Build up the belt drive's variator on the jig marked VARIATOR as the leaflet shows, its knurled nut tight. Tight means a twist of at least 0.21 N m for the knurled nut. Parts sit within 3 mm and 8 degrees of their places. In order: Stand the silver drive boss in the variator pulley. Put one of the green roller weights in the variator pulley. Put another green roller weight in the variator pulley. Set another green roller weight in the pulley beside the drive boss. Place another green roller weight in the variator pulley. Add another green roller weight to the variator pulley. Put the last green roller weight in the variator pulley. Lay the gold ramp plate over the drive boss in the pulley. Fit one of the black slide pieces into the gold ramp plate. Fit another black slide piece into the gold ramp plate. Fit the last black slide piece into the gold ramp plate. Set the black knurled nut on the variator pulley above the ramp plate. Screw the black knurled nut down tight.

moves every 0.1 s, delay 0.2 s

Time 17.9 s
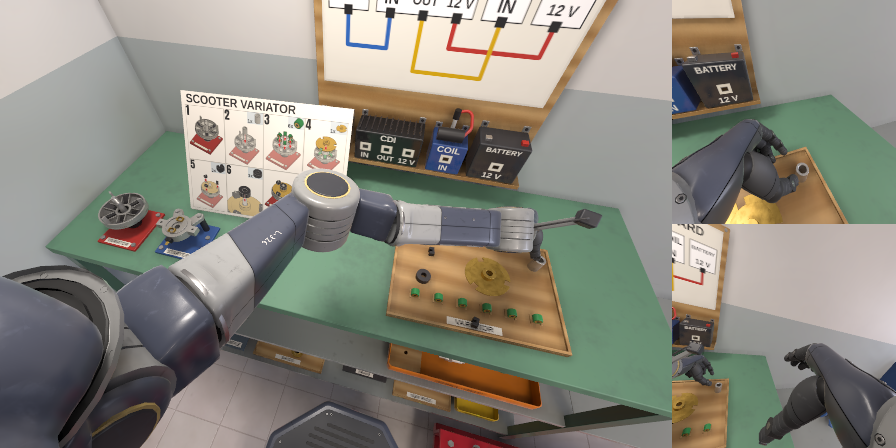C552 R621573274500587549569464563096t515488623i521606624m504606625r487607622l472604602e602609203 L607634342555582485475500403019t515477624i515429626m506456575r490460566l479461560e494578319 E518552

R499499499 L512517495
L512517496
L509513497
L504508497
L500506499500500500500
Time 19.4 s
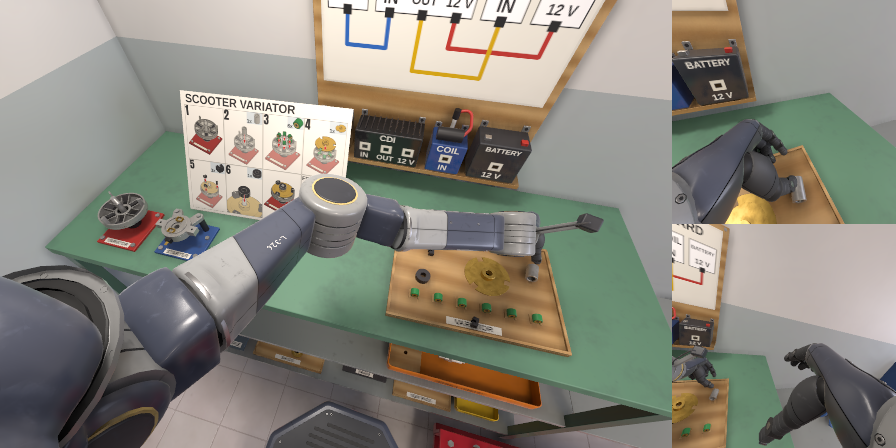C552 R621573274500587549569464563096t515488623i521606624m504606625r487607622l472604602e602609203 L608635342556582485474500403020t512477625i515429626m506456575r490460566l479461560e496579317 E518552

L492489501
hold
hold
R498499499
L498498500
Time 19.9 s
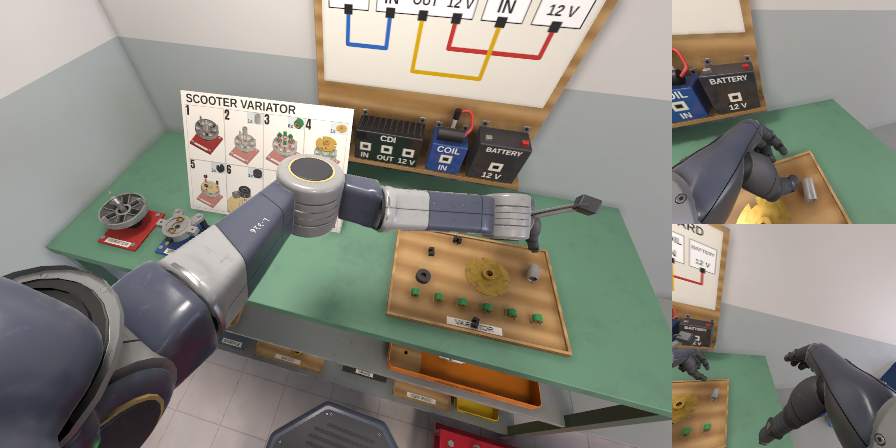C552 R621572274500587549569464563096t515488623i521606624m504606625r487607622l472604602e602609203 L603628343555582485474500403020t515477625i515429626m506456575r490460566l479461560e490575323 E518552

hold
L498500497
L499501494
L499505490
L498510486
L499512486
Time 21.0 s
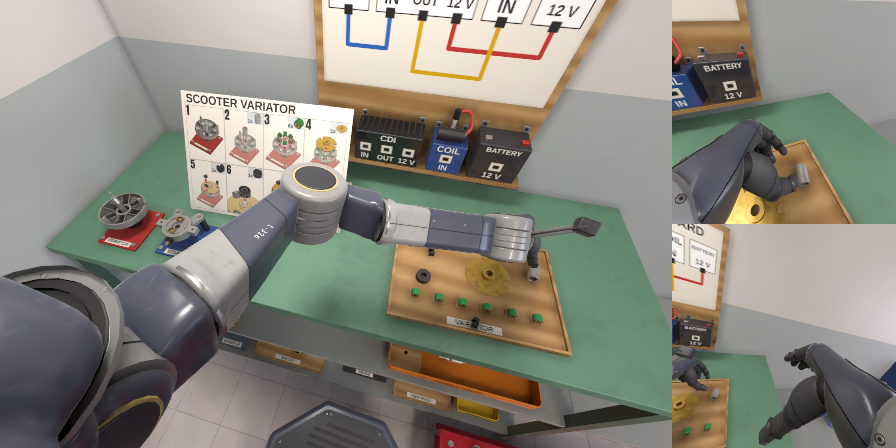C552 R621572274500587549569464563096t515488623i521606624m504606625r487607622l472604602e602609203 L604633337556582485474500403020t515477625i515429626m506456575r490460566l479461560e490578322 E518552

hold
hold
hold
L498498499
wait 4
L500499497498500499500
L501500492495500498500
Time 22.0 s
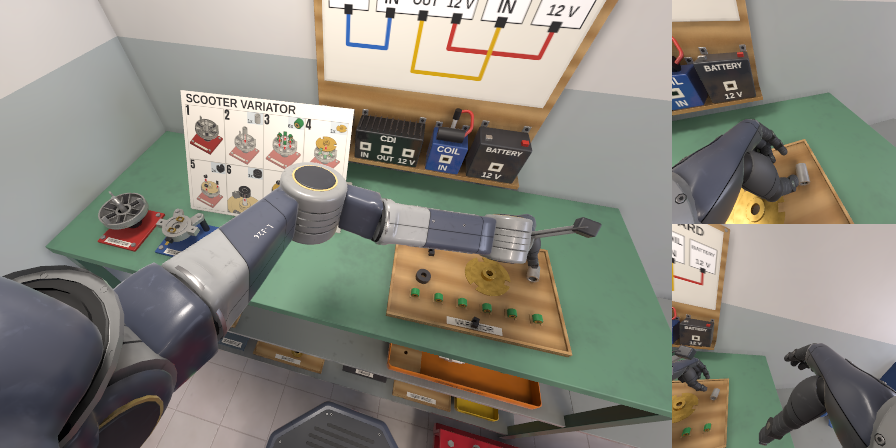C552 R621572274500587549569464563096t515488623i521606624m504606625r487607622l472604602e602609203 L603633337555582485474500403020t515477625i515429626m506456575r490460566l479461560e490578322 E518552

L503500487492500497500
L505500482489500495500
L507499477485499493500e502504498
L509497473481499492500e500501499
L510493470479499490500e501503499
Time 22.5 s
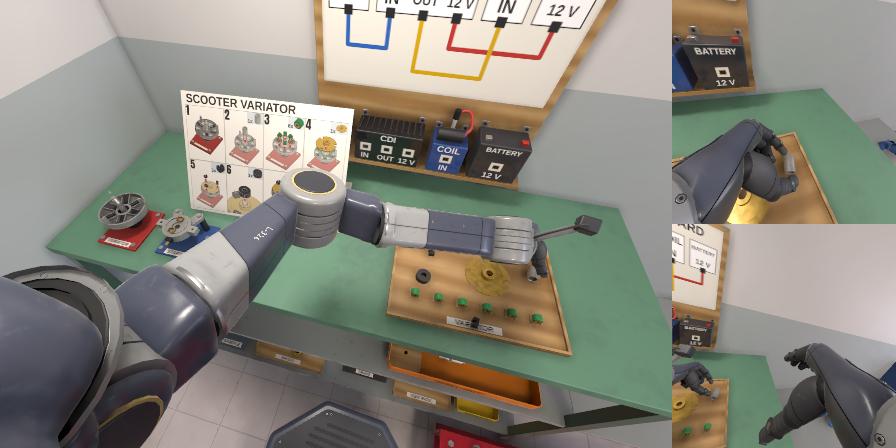C552 R621572274500587549569464563096t515488623i521606624m504606625r487607622l472604602e602609203 L606633330561575474474487404020t515477625i515429626m506456575r490460566l479461560e490579322 E518552

L511490468476498489500e500505498
L512486466472497488500e501505498
L512481466469496487500e501505498
L512476468467495487500e501507497
L512471471465494487500e500506497
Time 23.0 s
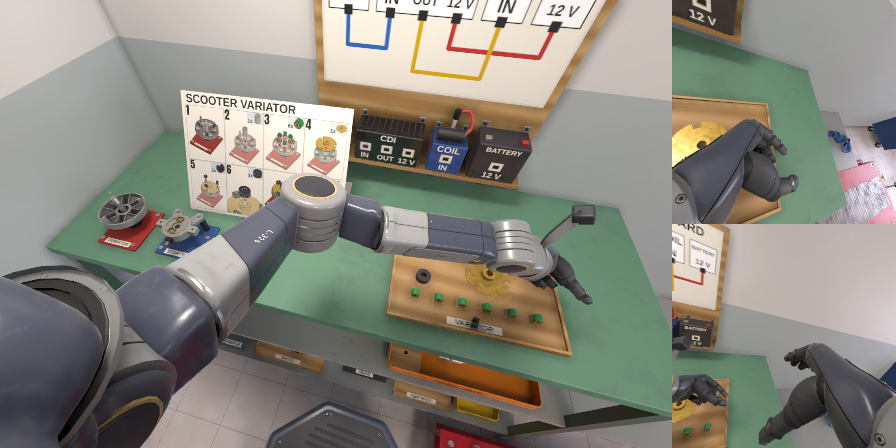C552 R621572274500587549569464563096t515488623i521606624m504606625r487607622l472604602e602609203 L614626311575542449472450418020t515477625i515429626m506456575r490460566l479461560e490581321 E518552

L511468475463492486500e501507497
L510465482461491486500e500508497
L508464489460490487500e500508497
L506464497459488487500e500508496
L504466505457487488500e499509496
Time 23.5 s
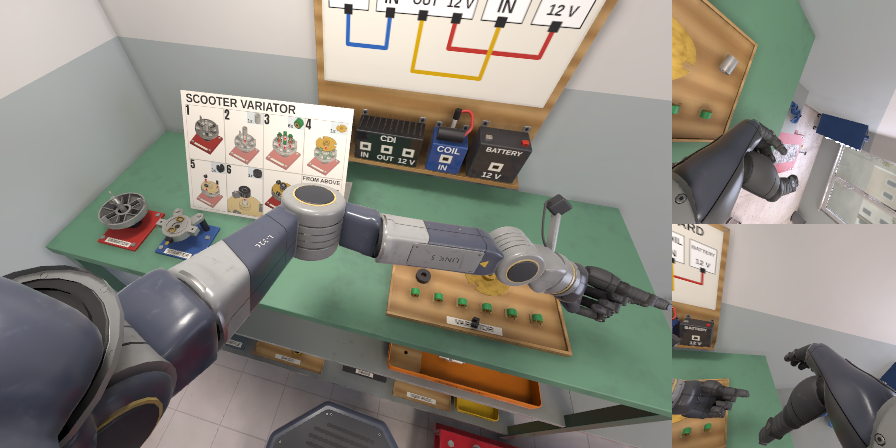C552 R621572274500587549569464563096t515488623i521606624m504606625r487607622l472604602e602609203 L621607299586483453463415464020t515477625i515429626m506456575r490460566l479461560e490584320 E518552

L501471513456486490500
L499478519456485491500
L497484523456484492500e499511494
L495494524456484494500e500509495
L493503525457484496500e500510495
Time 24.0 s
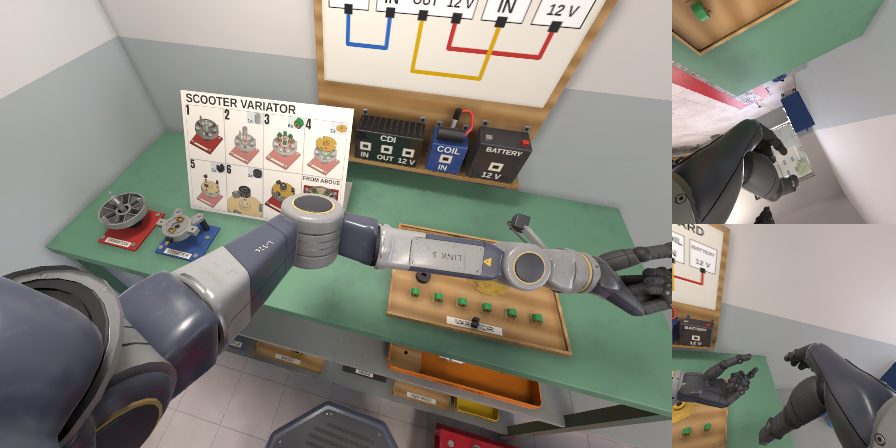C552 R621572274500587549569464563096t515488623i521606624m504606625r487607622l472604602e602609203 L623590308584447510447419525020t515477625i515429626m506456575r490460566l479461560e490588318 E518552

L491511524458484497500
L489517521460484499500
L488523517462485501500
L487528512463485502500
L486530506465486503500
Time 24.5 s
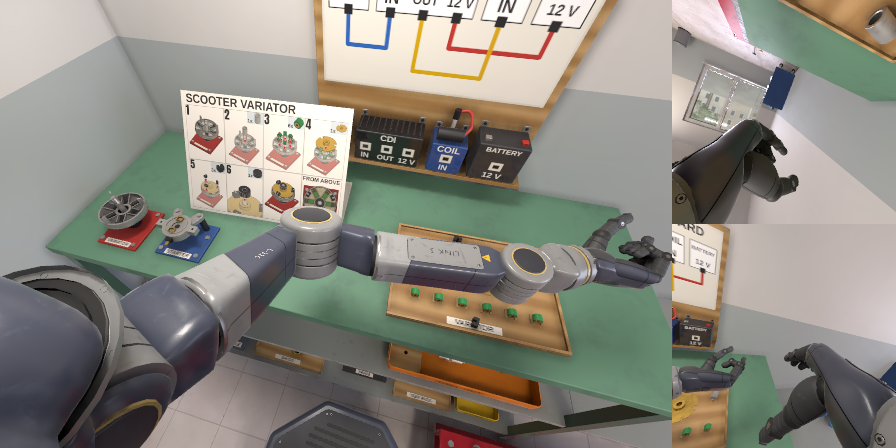C552 R621572274500587549569464563096t515488623i521606624m504606625r487607622l472604602e602609203 L619597324569477569429458557020t515477625i515429626m506456575r490460566l479461560e489592316 E518552

L486530501468488504500
L486529497470489504500
L487528493473490505500
L487525490476491505500
L488522488479492505500e501501498
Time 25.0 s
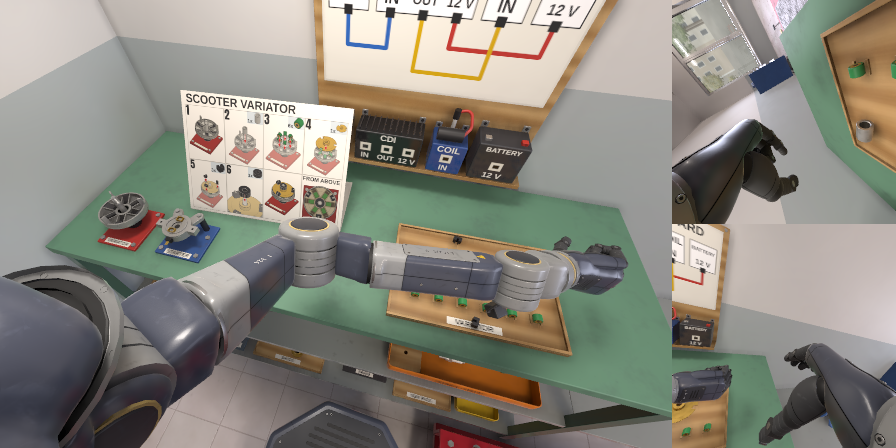C552 R621572274500587549569464563096t515488623i521606624m504606625r487607622l472604602e602609203 L611616326549531581417489555020t515477625i515429626m506456575r490460566l479461560e488596314 E518552

L489518488482494505500
L491514489486496504500
L492511491489496503500
L494507493492497503500
L496503496495499502500
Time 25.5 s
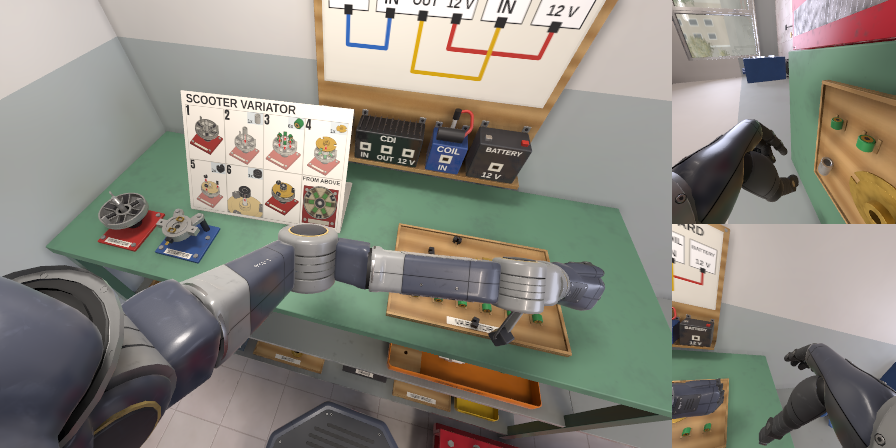C552 R621572274500587549569464563096t515488623i521606624m504606625r487607622l472604602e602609203 L605628320536562570411499546020t515477625i515429626m506456575r490460566l479461560e488598313 E518552

L498501499
hold
hold
L501505503t500501500i500499500
L503512507t500503500i500497500
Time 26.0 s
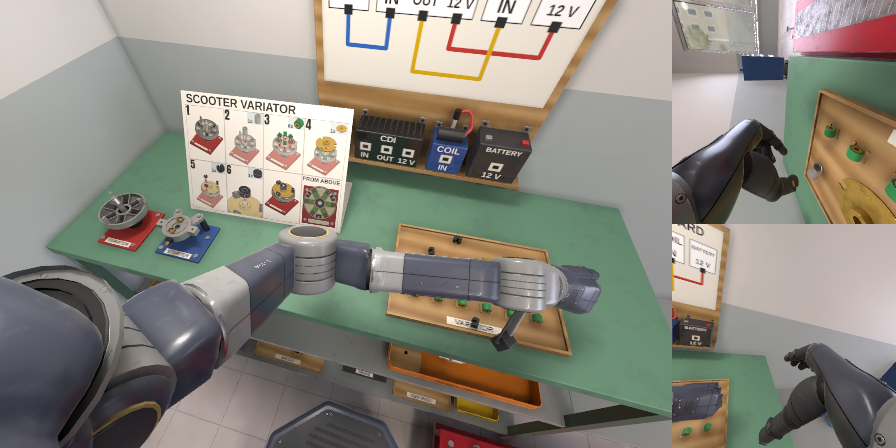C552 R621572274500587549569464563096t515488623i521606624m504606625r487607622l472604602e602609203 L604630318533567566410500545020t515477625i515429626m506456575r490460566l479461560e488599313 E518552

L504518510
L505522512
L506523512
L506522513500499499500
L505518513
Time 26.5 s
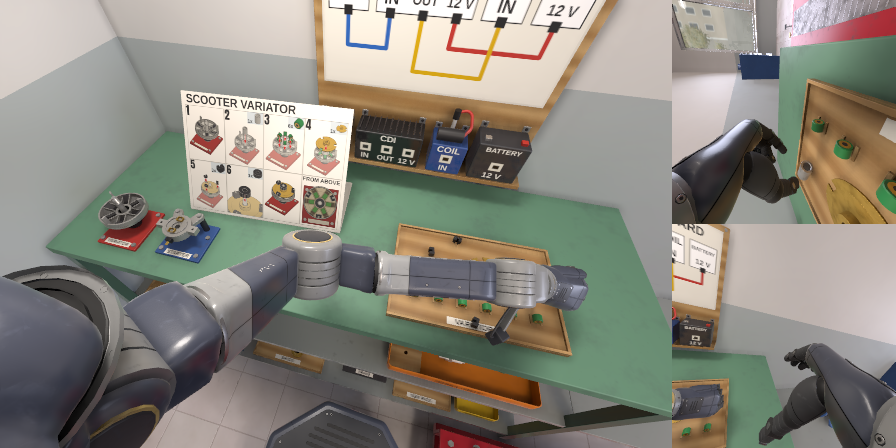C552 R621572274500587549569464563096t515488623i521606624m504606625r487607622l472604602e602609203 L607640323533567567410500545024t515480625i515426626m506456575r490460566l479461560e490600311 E518552

L504514512
L503509509
L502505505
L500502502
hold
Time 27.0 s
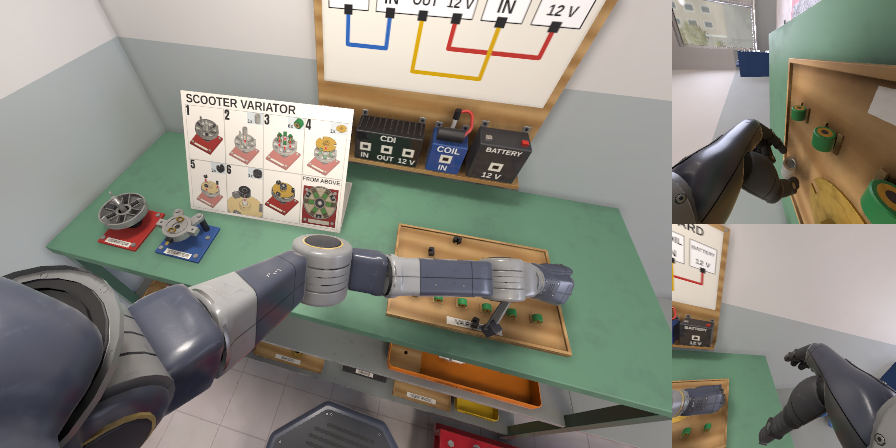C552 R621572274500587549569464563096t515488623i521606624m504606625r487607622l472604602e602609203 L610648330532567567410500544024t515480625i515426626m506456575r490460566l479461560e493599308 E518552

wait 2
Lt500493500i500506500
L499500499
Lt500493500i500506500
Lt500494500i500506500
Lt500494500i500506500
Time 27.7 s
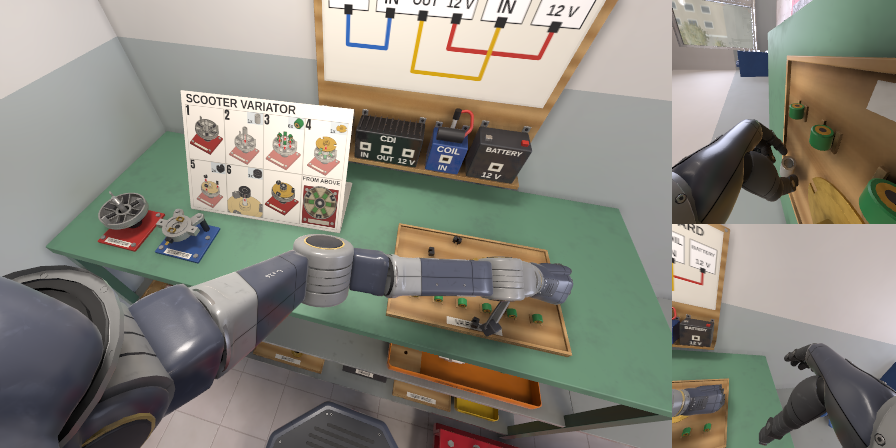C552 R621572274500587549569464563096t515488623i521606624m504606625r487607622l472604602e602609203 L610649330533567567410500544017t515475625i515430626m506456575r490460566l479461560e494599308 E518552

Lt500495500i500506500
Lt500498499i500503499
Lt501491497i501510497m500500498r500500498l500500499
L499499500t502483494i503517494m500500497r500500497l500500497
L499494500t502478493i503520493m500500497r500500497l501500497
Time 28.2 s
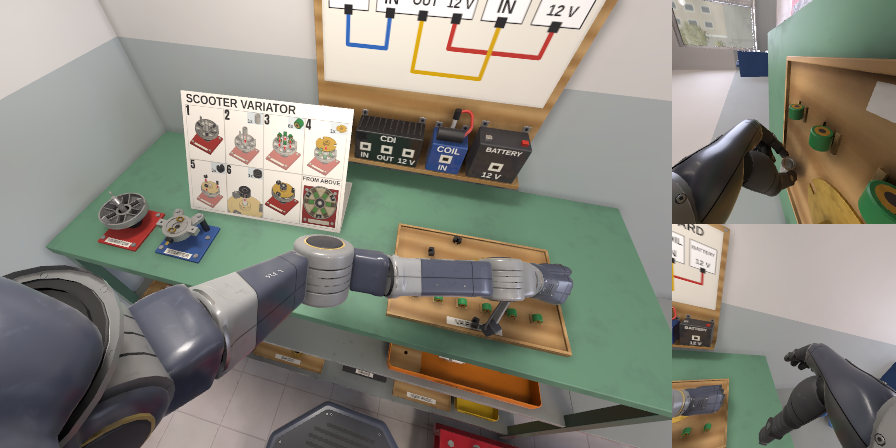C552 R621572274500587549569464563096t515488623i521606624m504606625r487607622l472604602e602609203 L610649330533567567410500544010t515471625i515436626m506456575r490460566l479461560e494599308 E518552

L499488499m500500497r500500497e500493506
L498480499i503520493m500500497r500500497l501499497
L494474500499498500500m500500497r500500497
L479476503496492502500m500500497r500500497l500500498
L463480507493487503500m500500497r500500497l500500498
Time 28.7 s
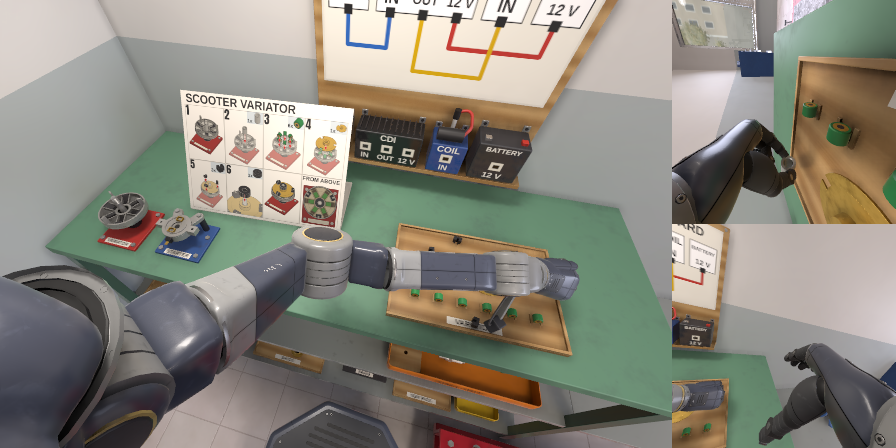C552 R621572274500587549569464563096t515488623i521606624m504606625r487607622l472604602e602609203 L609642330532567567410500543008t515469624i515437625m506456570r490460562l479460555e493597310 E518552

L456484508492485503500
L454488508492484503500m500500497r500499498l500499498
L454490509492484502500e474509506
L454490509491484502500m500500497r500499498
L453491508491484501500t501480493m500499498l500499499
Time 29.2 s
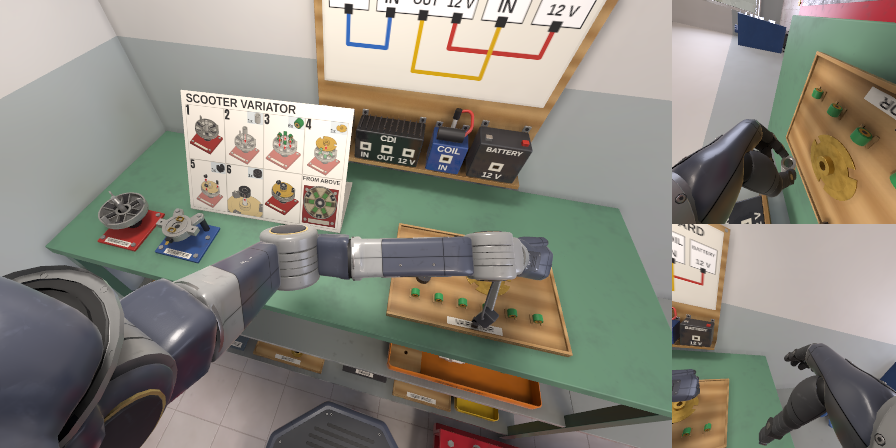C552 R621572274500587549569464563096t515488623i521606624m504606625r487607622l472604602e603609203 L588634334513577563402500520008t515469624i515437625m506456565r490459558l479460552e481601315 E518552

L453491509491484501500
L453492509491484501500r499499499l500499499
L453492509491484500500
L453493509491484499500e475508496
L452493509492484499500e475507495
